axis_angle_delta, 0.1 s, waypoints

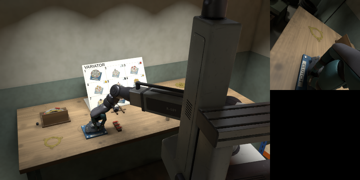R 446 461 903, 0 0 -100, 10 100 0, 0, tips 15 37 122, 16 60 122, 7 33 70, -8 28 65, -17 31 56. Base. Camera -625 502 1674, 87 -19 -46, -21 -98 2

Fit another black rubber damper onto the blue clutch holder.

position: 0.0 0.0 -0.7; rotation: 0.55 0.36 -0.75 0.4; thumb: 0.2 1.6 -0.6; index: 0.1 -1.3 -0.4; middle: 0.0 0.0 0.0; ring: 0.0 0.0 -0.2; little: 0.1 0.0 0.1
base: 0.0 -0.1 0.0
